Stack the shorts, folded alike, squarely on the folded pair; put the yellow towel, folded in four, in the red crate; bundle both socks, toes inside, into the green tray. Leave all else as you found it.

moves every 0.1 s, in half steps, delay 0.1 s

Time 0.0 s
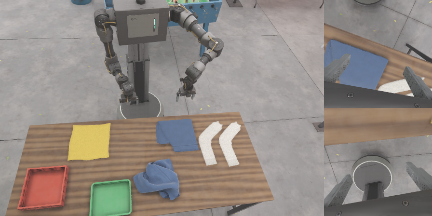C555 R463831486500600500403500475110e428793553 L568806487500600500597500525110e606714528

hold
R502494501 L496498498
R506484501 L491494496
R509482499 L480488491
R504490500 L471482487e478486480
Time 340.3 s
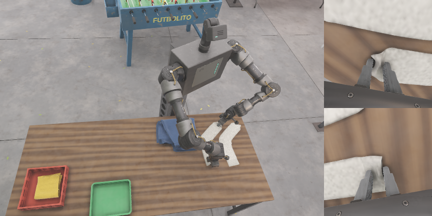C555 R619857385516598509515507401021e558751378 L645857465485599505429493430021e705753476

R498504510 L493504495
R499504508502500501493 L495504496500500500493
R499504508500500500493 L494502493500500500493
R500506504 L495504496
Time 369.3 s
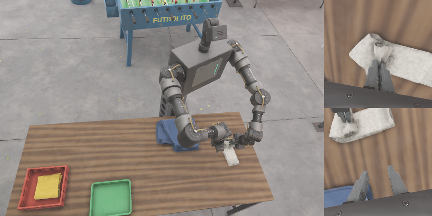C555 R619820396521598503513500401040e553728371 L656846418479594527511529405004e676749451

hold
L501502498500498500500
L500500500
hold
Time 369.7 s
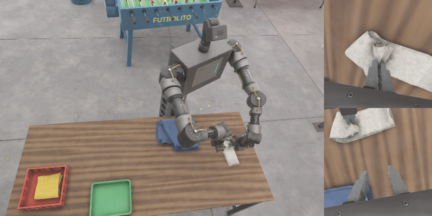C555 R619820396521598503513500401040e553728371 L655847416478594527515531406004e672750450

hold
L499504497
L497510497
L497514497
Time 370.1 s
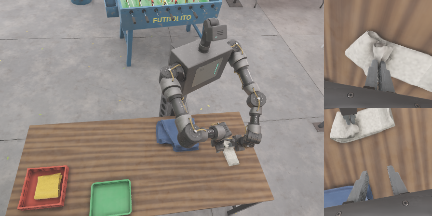C555 R619820396521598503513500401040e553728371 L655847416478594527515531406004e671750450

L498514495
hold
hold
hold
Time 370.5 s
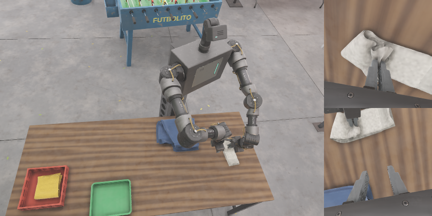C555 R619820396521598503513500401040e553728371 L655850415478594527515531406004e666752449

hold
hold
hold
L501500498498500499510
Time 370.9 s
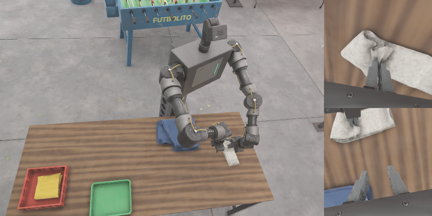C555 R620820396521598503513500401040e553728371 L655850415478594527515531406004e666752449

L500498496496500500513
L500496496494500499500
L502496496494500499509
L502496494494500499500
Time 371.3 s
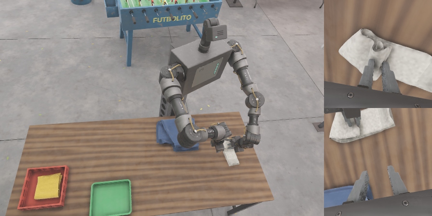C555 R619820396521598503513500401040e553728371 L655850414478595524515528405024e670752450

L501496494494500499500
hold
L500500500498500499500
hold
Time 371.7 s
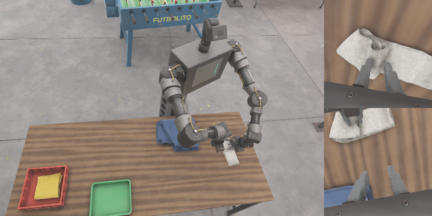C555 R619820396521598503513500401040e553728371 L655849413479595521515524404026e674751451

L500500500
L500498500
L500490500498500499500
L503476499494500499504
L504454500487500499500
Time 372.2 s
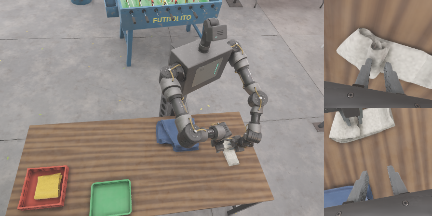C555 R619820396521598503513500401040e553728371 L655848413479596520515523404026e675750452

L508436501484500497507
L522434516484502497500e585456540
L533446534486506496503
L542454544488510497500
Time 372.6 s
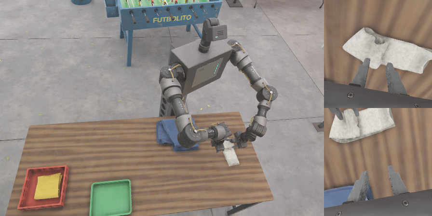C555 R620820396521598503513500401040e553728371 L657837414481598510515513402033e691743458

L548454546488510497503
L548454546488510497500
L548456546489510495500
L551466550494510498500
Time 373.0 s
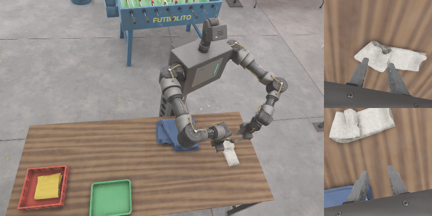C555 R620820396521598503513500401040e553728371 L667827423484599502509503400039e707736471

L555478549498512499500
L557486550500512500500
L554490547500512500500e535480552
L541494537500510500500
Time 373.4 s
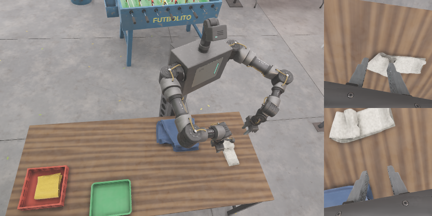C555 R619820396521598503513500401040e553728371 L678821434486599500500500400039e717732483

L525496524500506500500
L511496511
L504498502
hold
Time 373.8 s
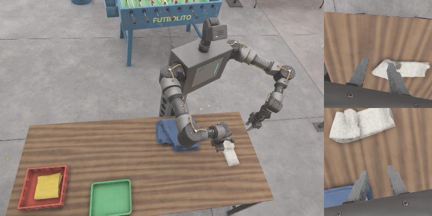C555 R620820396521598503513500401040e553728371 L684820440486599500496499400039e720730490

hold
R512504498
R524508495
R546518489503498499500
